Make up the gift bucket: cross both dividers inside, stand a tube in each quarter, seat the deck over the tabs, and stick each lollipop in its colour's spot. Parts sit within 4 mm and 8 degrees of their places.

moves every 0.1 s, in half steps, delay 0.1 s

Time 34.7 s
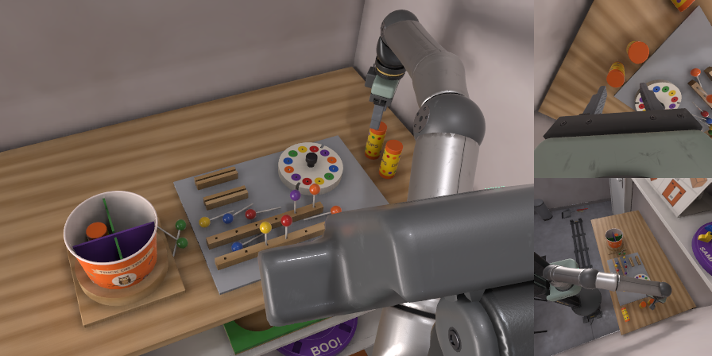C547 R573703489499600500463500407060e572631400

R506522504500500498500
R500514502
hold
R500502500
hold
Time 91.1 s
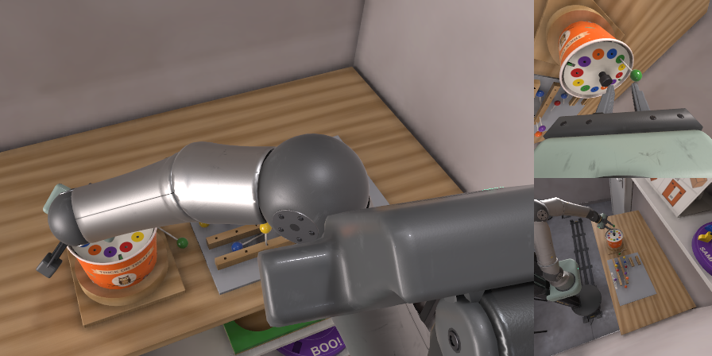C547 R432680398476575562413455520031e516587332

R612506528476502491500
R609512526475502489500
R608518529475500489500
R606526529476500491500
R605536527474500491500
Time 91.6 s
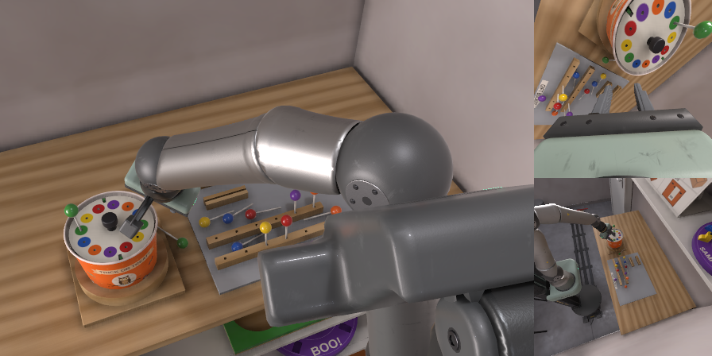C547 R465683407484590541409470530040e534582334

R605540525473500489500
R607540527475500489500
R607542527475500489500
R607542527475500489500
R605542527475500489500
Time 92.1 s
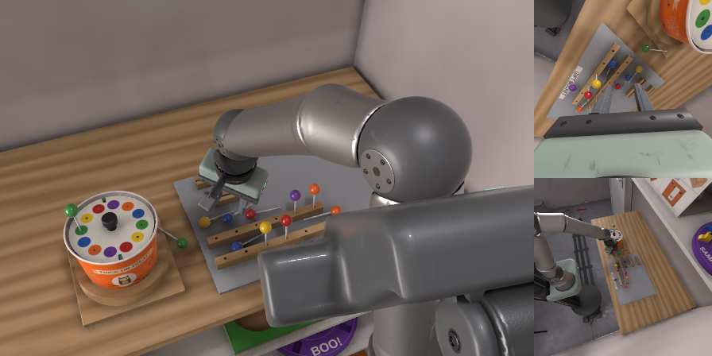C547 R495694414493598518407487535040e538584343

R601542525476500491500
R581544520482500493500
R557546513488500495500
R528536507494500496500
R508524504
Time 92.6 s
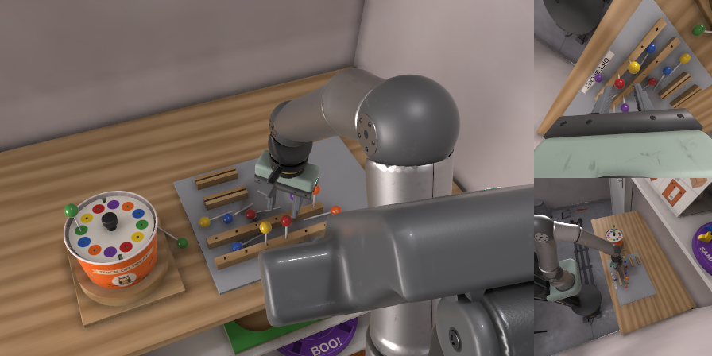C547 R516705419499600501407499537040e539587354

R500512500
hold
hold
hold
hold
R500506500
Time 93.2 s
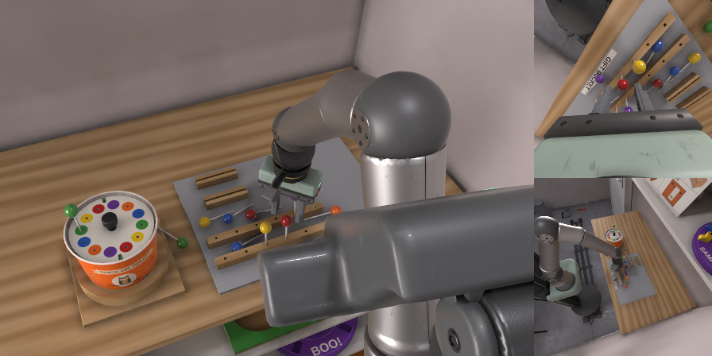C547 R517709420500600500407500537040e538589357

R500512500
R500520500
R500524500
R500522500
R500514498500500500460
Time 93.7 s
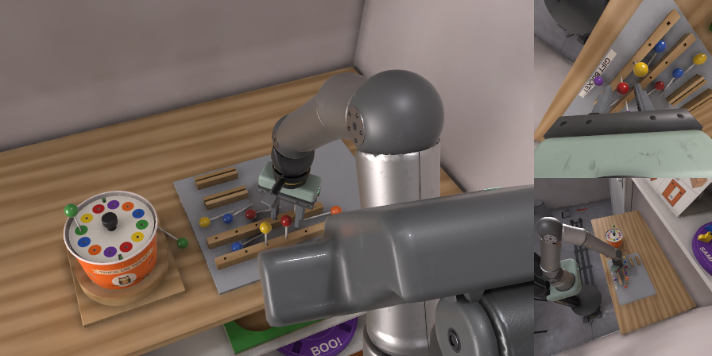C547 R517714420500600500407500537040e537590360

R500508498
R500502500
hold
hold
R500490500
R500478502
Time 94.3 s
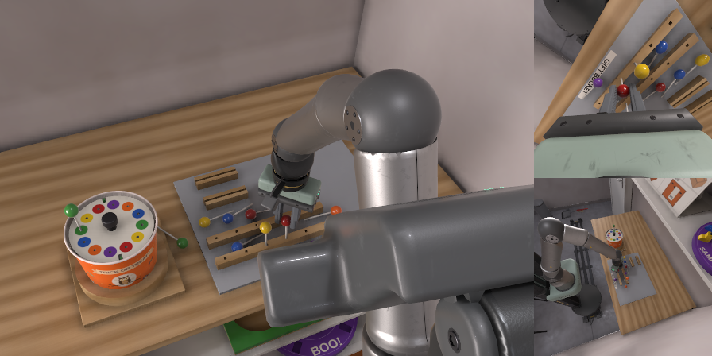C547 R517714420500600500407500537023e537590360

R498460502
R494446502
R480440499
R462440498
R434442495
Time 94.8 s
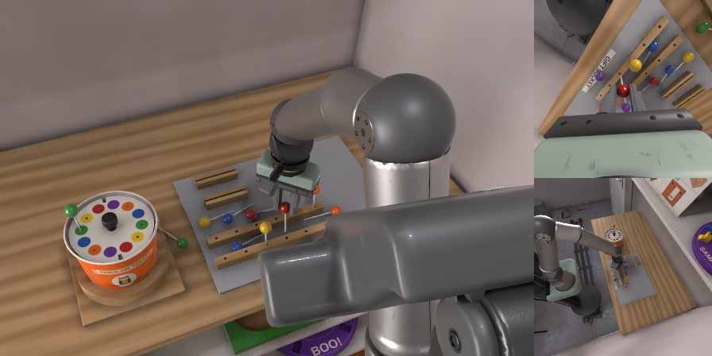C547 R514701420500600500407500537023e538586352

R412444494500500502500
R400448493
R396446493502500502500
R394446493
R396448493500500502500
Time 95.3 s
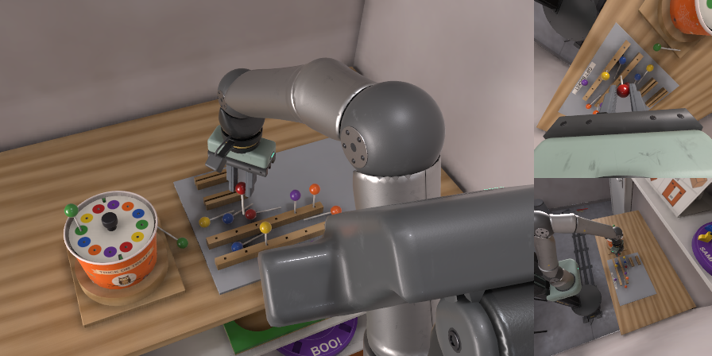C547 R488686418499600501407498537023e532587349

R396450493500500504500
R395452491e471514516
R391462492502500502500
R390476494
R385488492502500502500
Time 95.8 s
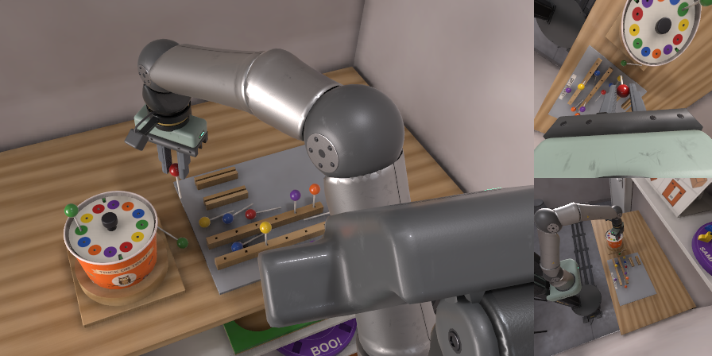C547 R459673416497600502407497537023e521592354

R385498492502500504500
R391506492
R402510493
R430520496
R458528498
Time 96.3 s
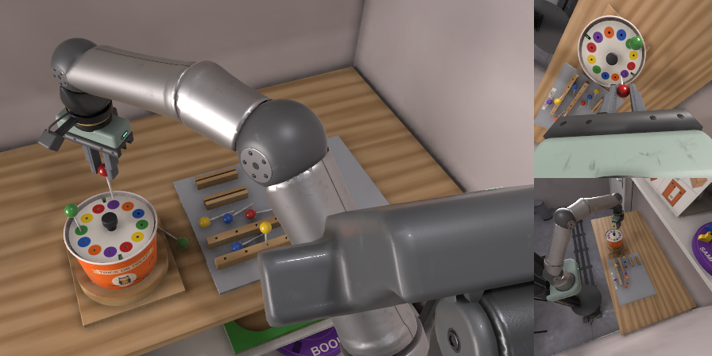C547 R429674413496600503407495537023e504603360

R482524499
R496516500
R502508500500500502500
hold
hold
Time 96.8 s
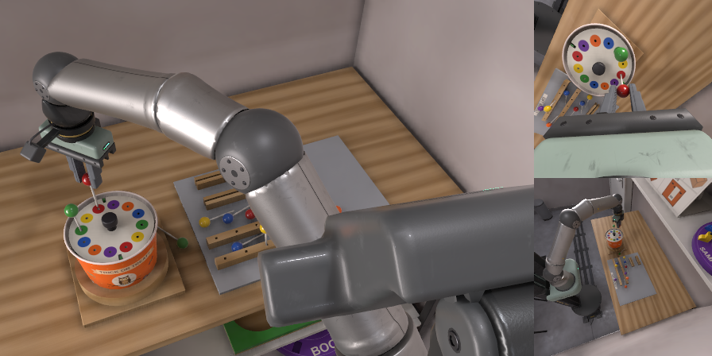C547 R426679413495600503407494537023e502605360

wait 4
R500502500
R500506502
R500510502
R500510500
R500510500
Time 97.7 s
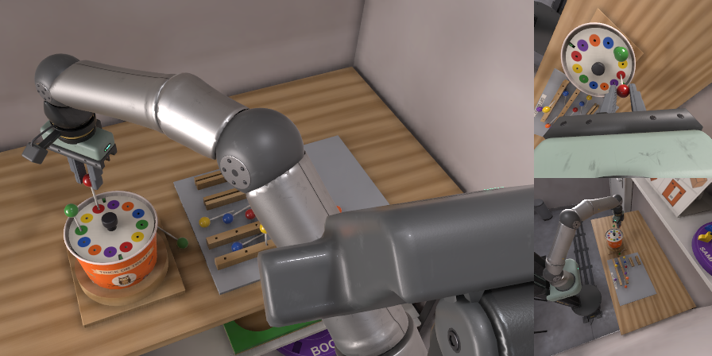C547 R426680413495600503407494537023e502605361

R500510500
hold
hold
hold
R498506500502500498500
R498512500
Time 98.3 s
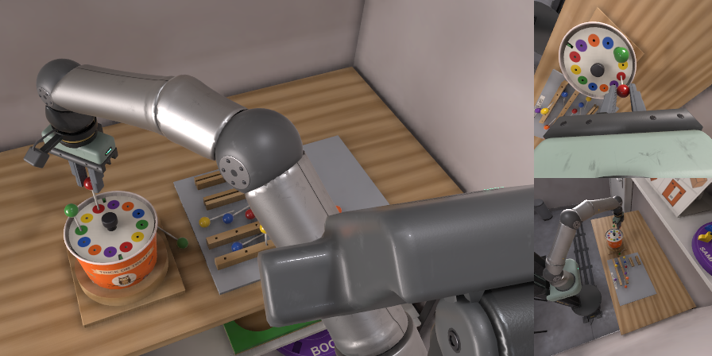C547 R426682413495600503407494537023e501606361

R498516498500500498500
R500516500500500498510
R500510500502500498509
hold
hold
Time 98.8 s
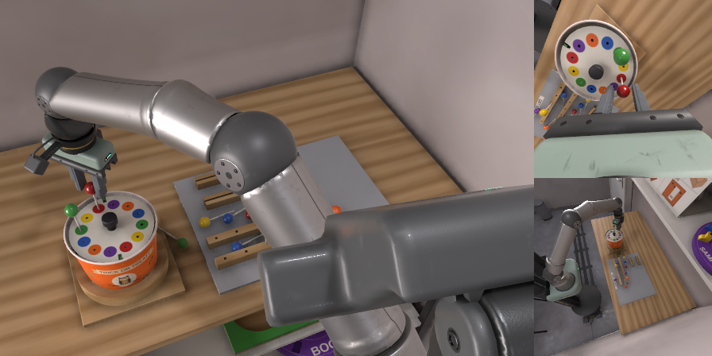C547 R426685413497600504407496537032e500607361

R500498500
R500488498
R504474498498502502500
R522458501498510506500
R544448504497518512500
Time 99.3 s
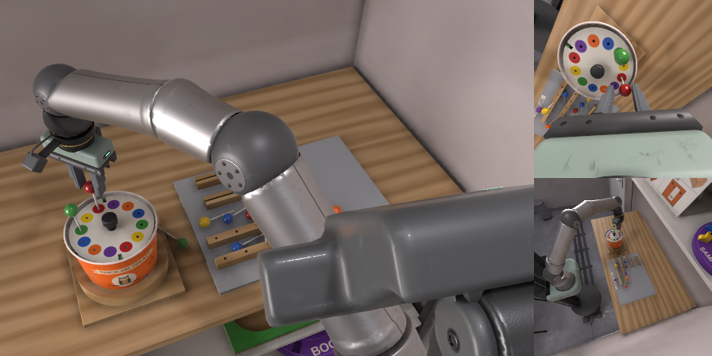C547 R426681413496600504408495538032e503604360

R572450506495530520500
R591464509491538526500
R601482511489542529500
R597500511487544529500
R581530508483542527500
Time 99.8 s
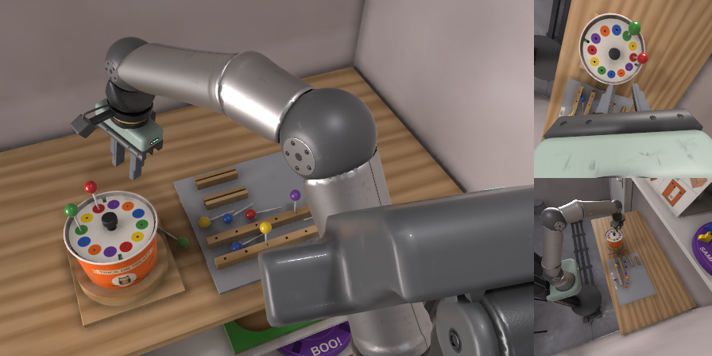C547 R449672415475597502428480567032e526589351

R560560507481540527500
R540586506479540527500
R528602503479540527500
R524610503475538527500
R524610503473538527500
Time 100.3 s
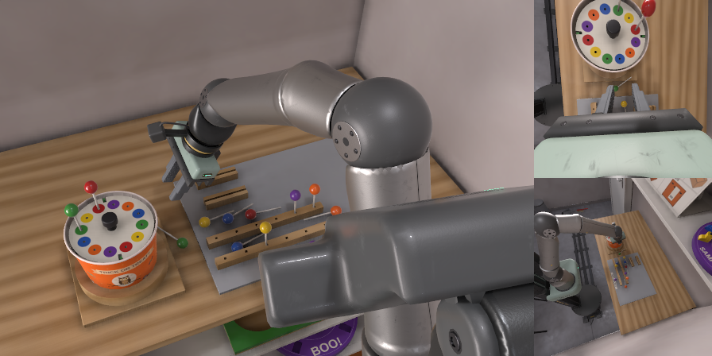C547 R462693417450587499465482592032e534590359

R526612505471538527500e541548596
R522608503471534527500
R510594503477528523500
R494576500483520517500
R486548499490510508500
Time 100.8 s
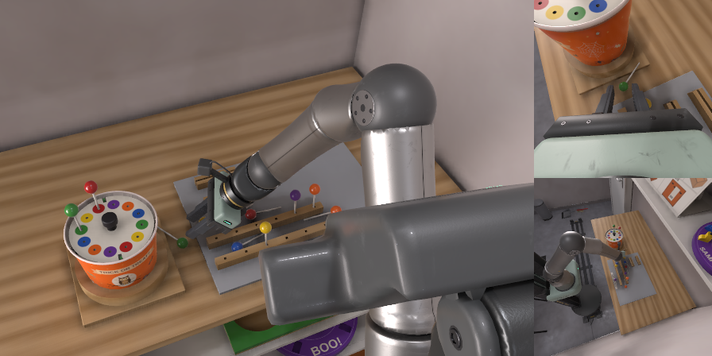C547 R467722417431572497498502600032e545607384

R488526501
R492510500500502500500
R496502500
hold
hold
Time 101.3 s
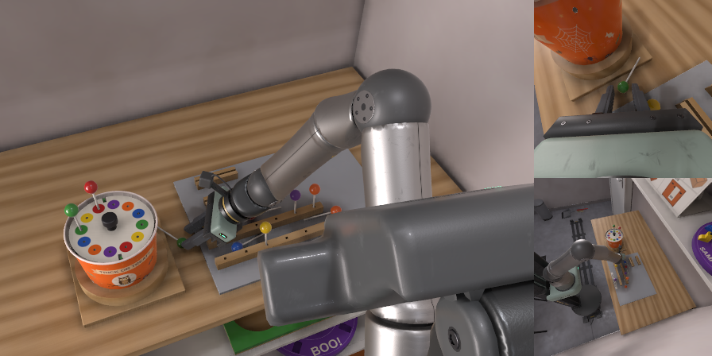C547 R465727417429570498501504600032e545610387

hold
R496504500
R492508500
R486514499
R484518499
R486516499
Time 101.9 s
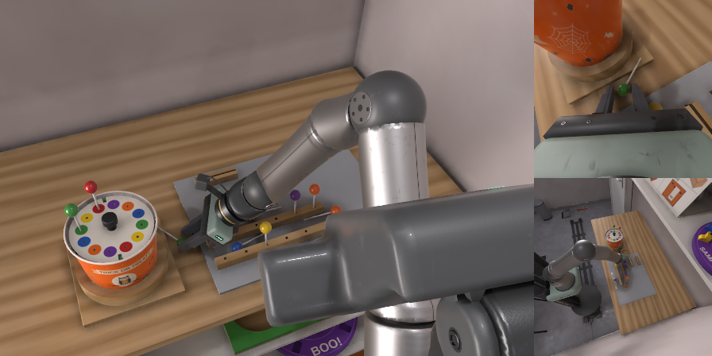C547 R462730417429570498501504600032e544612390

R490510499500500500469
R494504500
hold
hold
R498500500
R498490500
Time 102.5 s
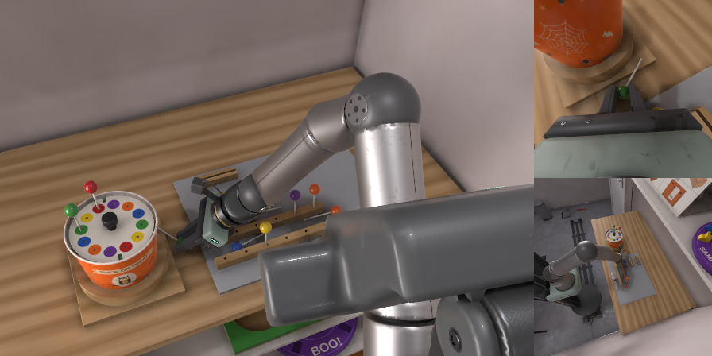C547 R461731417429570498501504600023e543614391

R500478500502498498500
R502460500510494492500
R502446500517490483500
R504440502527484473500
R508442504534478466500
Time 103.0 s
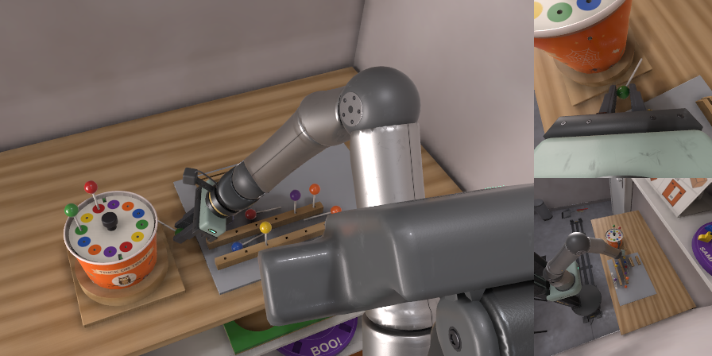C547 R461719417438579502493492599023e536601377

R508440504536476462500
R508438506536476460500
R506436506534474458500
R508436506532472456500
R510436505530472454500
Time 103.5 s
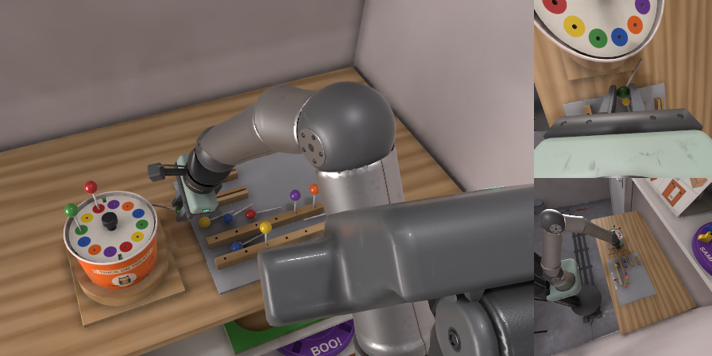C547 R463702419468593519461469587023e522590350

R510436505528472455500
R510434505524472453500
R510434505522474451500
R508434506519474449500
R506438504519472449500
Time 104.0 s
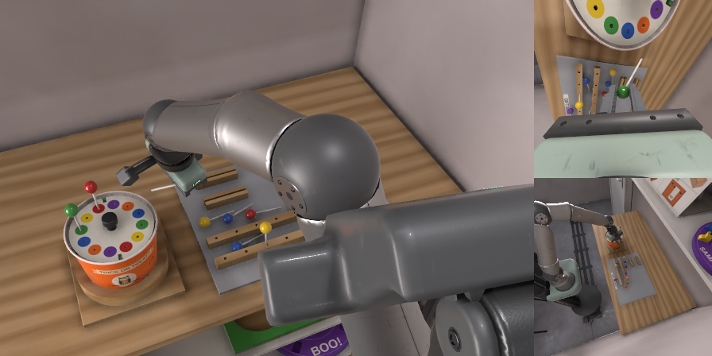C547 R466683420502593536428476565023e516588337

R496450494515472449500
R483464483511474447500
R471482473509476445500
R462492466509476445500
R458494460505478444500
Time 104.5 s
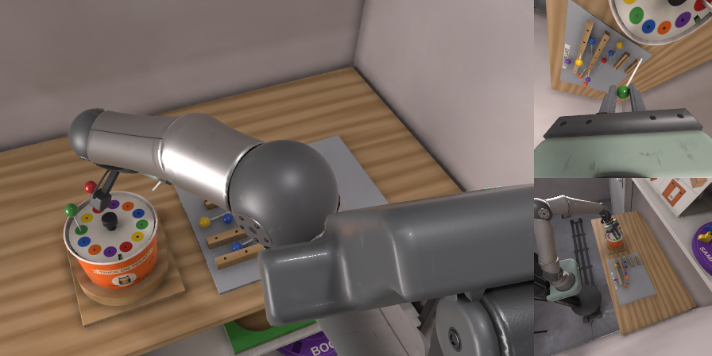C547 R461675415535578552410512543023e504593331

R456494460503480444500
R458500462501482448500
R462504464502486452500
R473514475502490464500
R483526487501492478500
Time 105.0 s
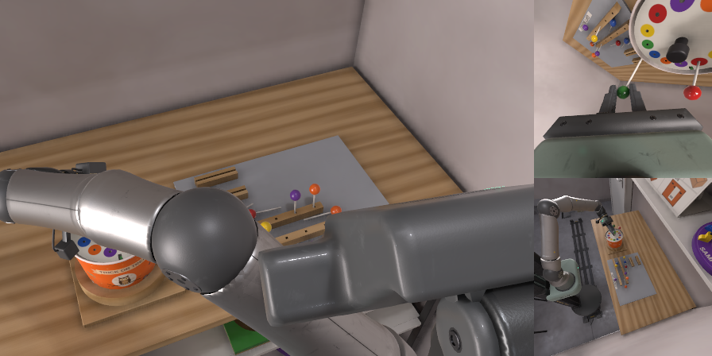C547 R450675405557557560419549531023e489603328

R494524494
R498516498500500498500
R500508500
hold
hold
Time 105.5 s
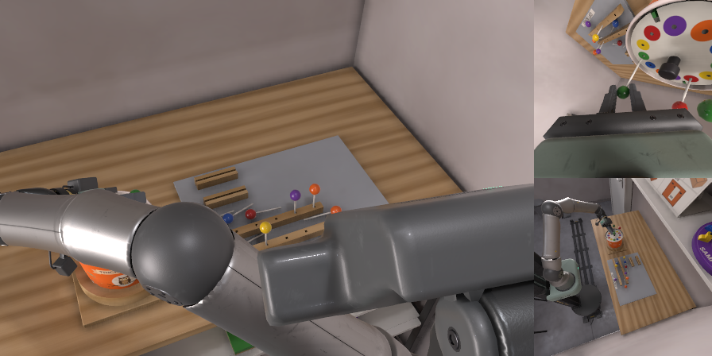C547 R449679404559552561422555529023e484607327

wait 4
R498502498
R498504496
R498504498
R498506500
R500508500
R500510500
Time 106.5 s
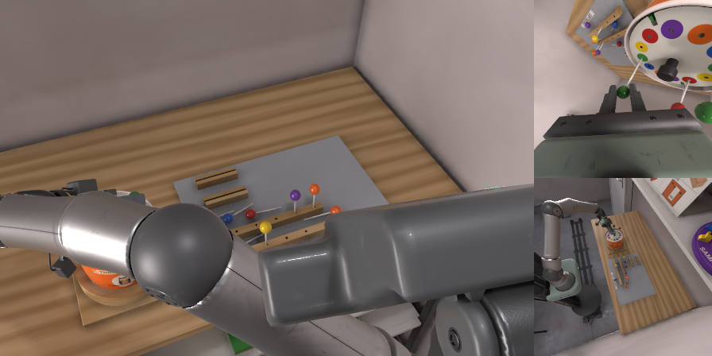C547 R449680404559552561421554529023e483608327

R500506500
hold
hold
R500506500498500500500
R500512502498500498500
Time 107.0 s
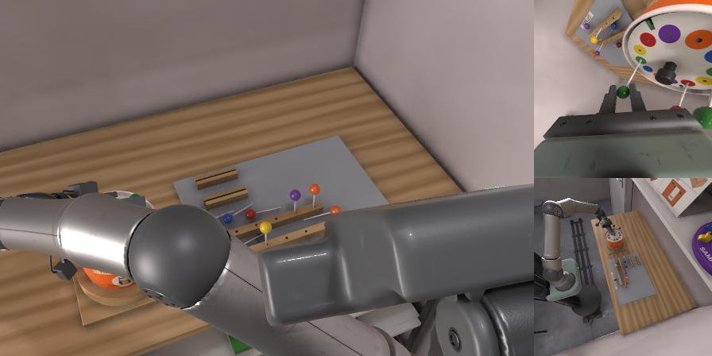C547 R449682404559553561421555529023e483609327

R498516502498500498500
R498514500498500498510
R500508500498500498508
hold
hold
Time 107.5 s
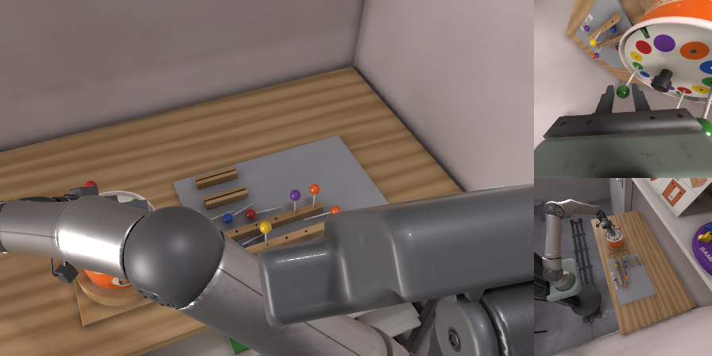C547 R449685404560553560422556528031e481610328

R498500498
R492492492
R487482487500500502500
R491468482497502510500
R503458484493506520500
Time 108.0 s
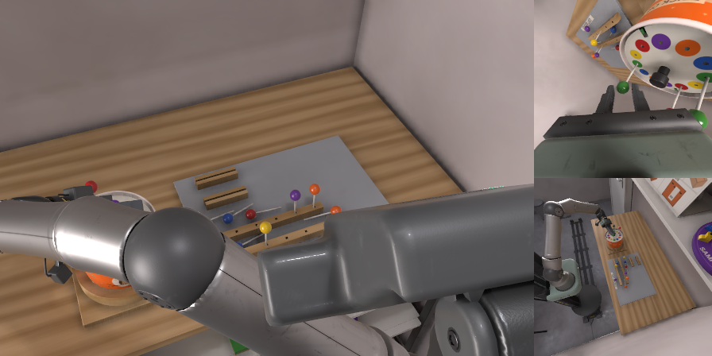C547 R446681401559555559421554528031e483608327

R538466500488512531500
R575484516484516539509
R597500525482518541500
R603514527480518541500
R603534527480520541500
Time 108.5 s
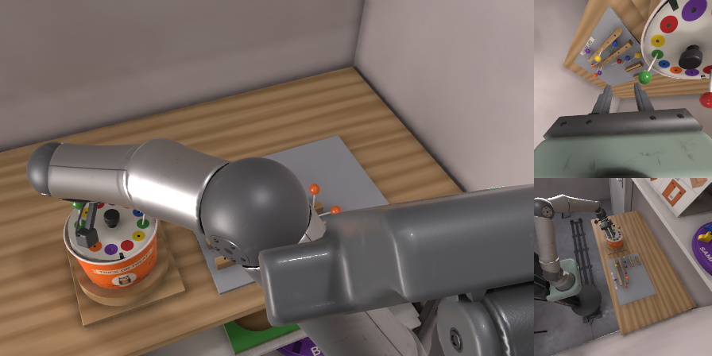C547 R466678405542581541411529534040e506591331

R601550525478522541500
R597560523476524539500
R597564523474524537500
R595566523474524535500
R591564521474524533500
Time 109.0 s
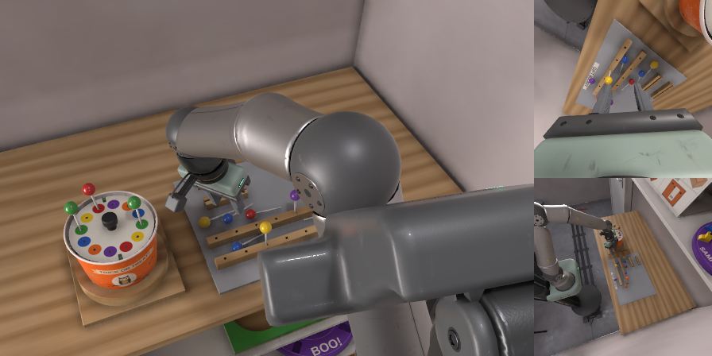C547 R494694412514598514414506551040e523586340

R573564518477520527500
R553562513485514519500
R528546507493506510500
R510528501496502504500
R502514498
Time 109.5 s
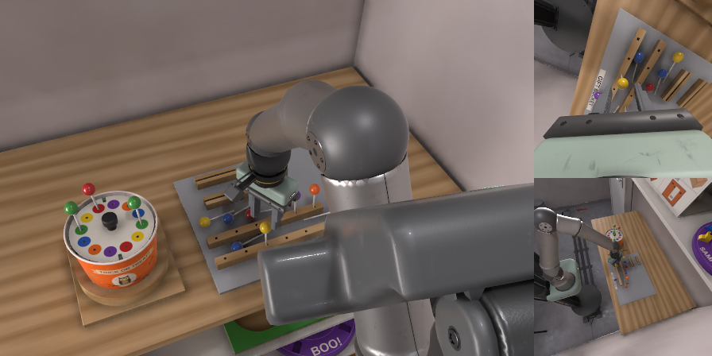C547 R506708415499600500420500560040e526589351

hold
hold
hold
hold
R500504500
R500510502
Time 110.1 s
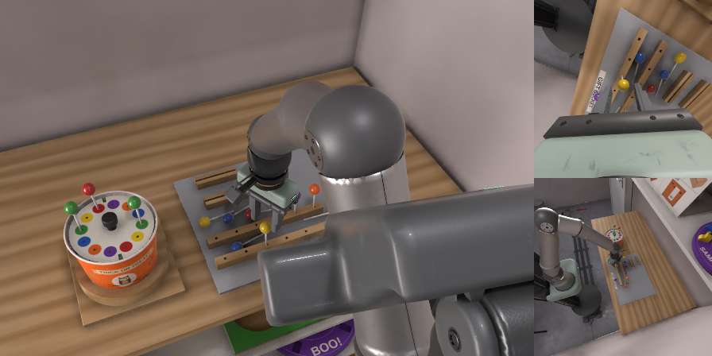C547 R506709415500600500420500560040e525589351

R498520502
R498526500
R500522500
R500514500500500500460
hold
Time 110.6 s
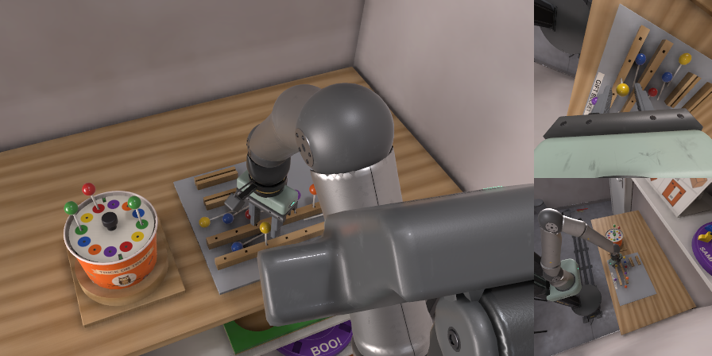C547 R506714415500600500420500560029e523591354

R500502500
hold
R500500500
R500490500
R500478500
R498460500
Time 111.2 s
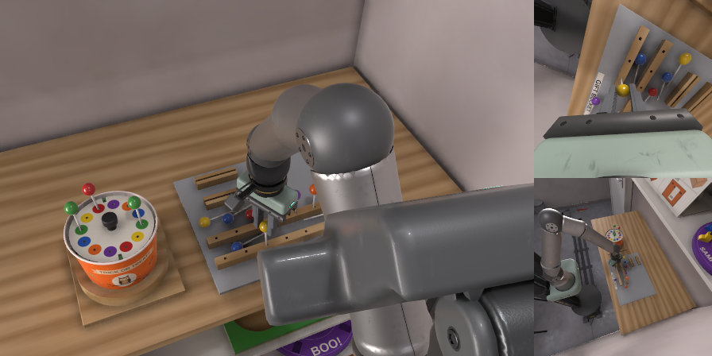C547 R506712415500600500420500560023e524590353

R496446502
R496438502
R494436502
R482436499
R466438498500502500500
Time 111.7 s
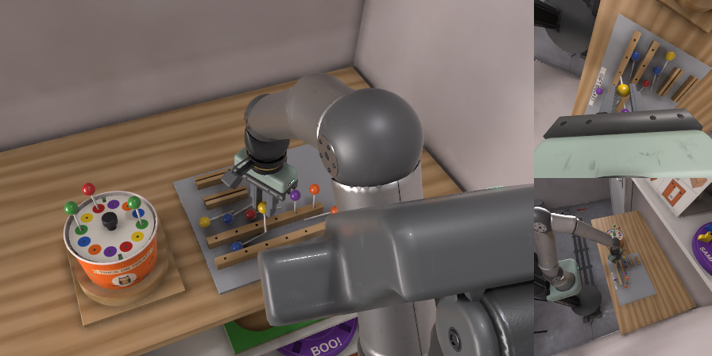C547 R505697416500600500420500560023e528586347

R440440495500504500500
R415444492502506502500
R401446491502506502500
R397446491500506502500
R395448491500506502500
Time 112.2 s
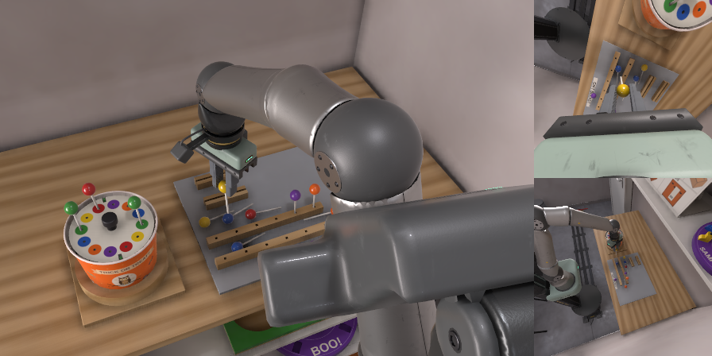C547 R481679413499600501423498564023e525586342

R395448491502506502500
R395450489502506504500
R393456489500506504500
R391470490500506502500
R387484492502506502500
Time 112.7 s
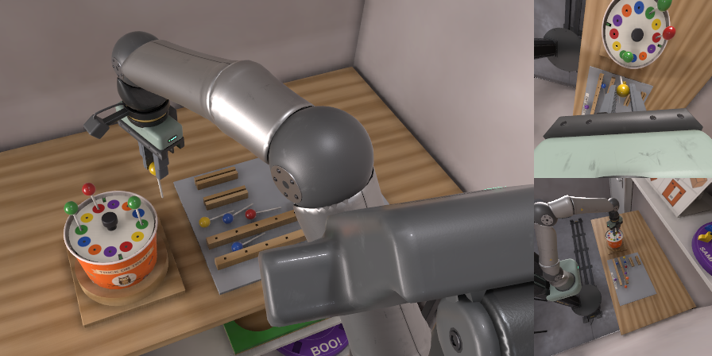C547 R451667410497600502427496568023e513591344

R385494490502506504500
R387502490502506504500
R403518491502506502500
R428536494500504502500
R460548496500504502500
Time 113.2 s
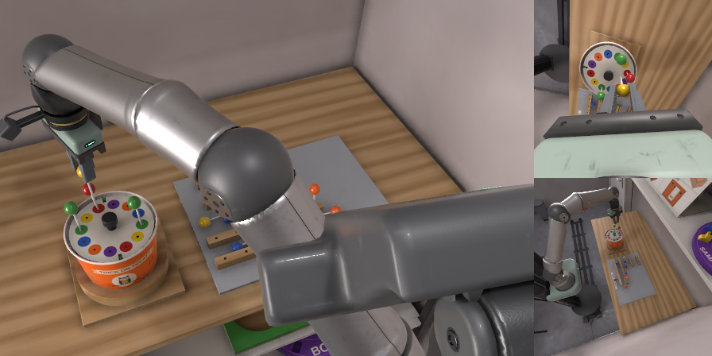C547 R424670408496600503431494572023e496603348

R482552499
R494538498
R500520500500500502500
R502506500
hold
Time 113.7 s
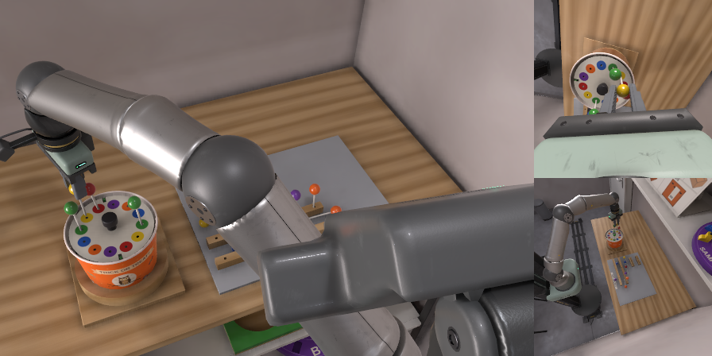C547 R422678407494600504432493573023e494605349

hold
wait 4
R496500498
R494502496
R494504496
R498508498
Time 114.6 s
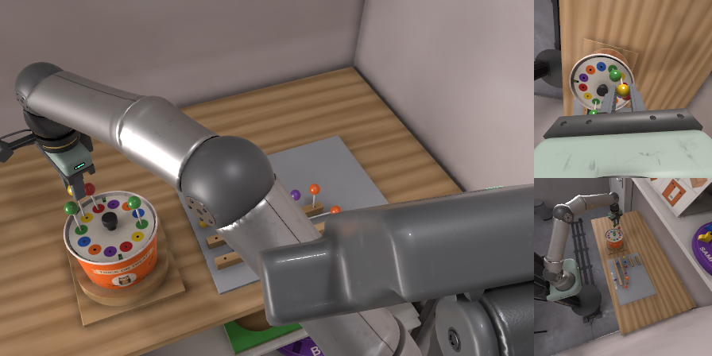C547 R421679407494600504432493573023e493605349

R500510500
R500512500
R500510500
R502510500
hold
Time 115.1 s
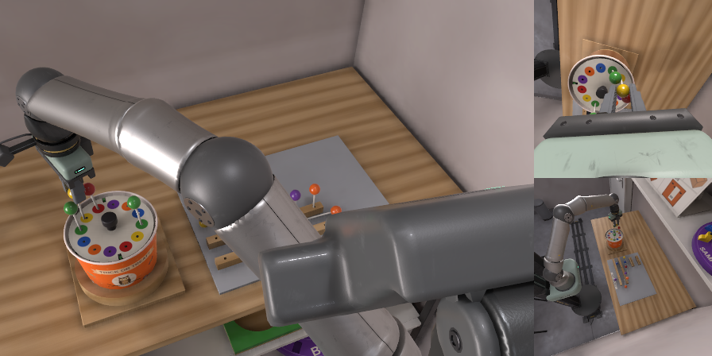C547 R421681407494600504432493573023e493605349

R502510500
hold
hold
hold
R500502500
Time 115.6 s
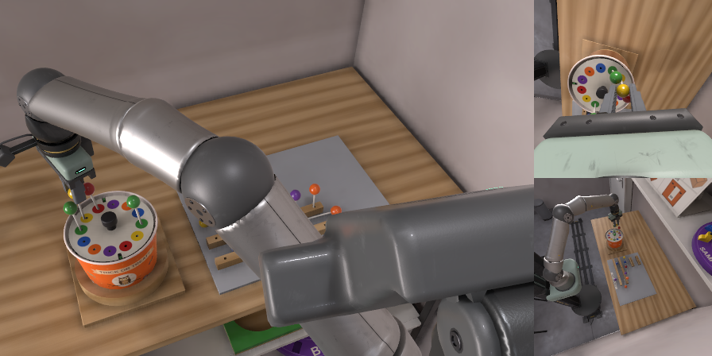C547 R421681407494600504432493573023e493605349

R500494502
R500490506
R503488510
hold
R500498502
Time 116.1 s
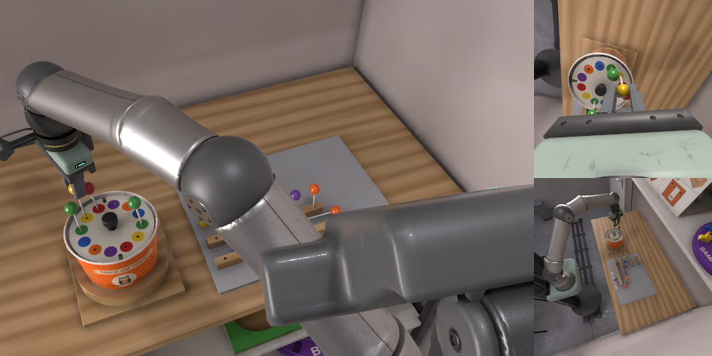C547 R421679408494600504432493573023e493606349

hold
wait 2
R502500498
R504500496
R504502496
R502506498
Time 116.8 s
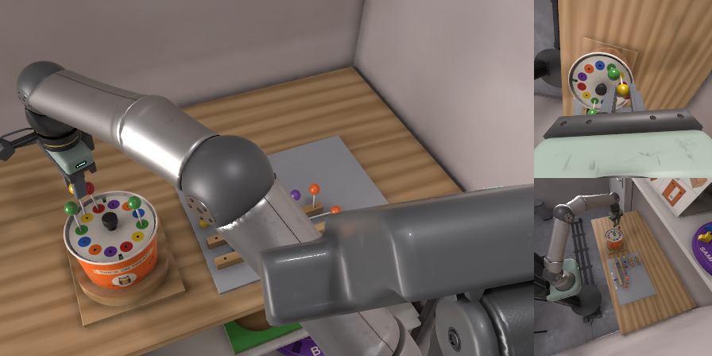C547 R421679408494600504432493573023e494605349

R500510500
R500510500
R500510500
R500510500
hold
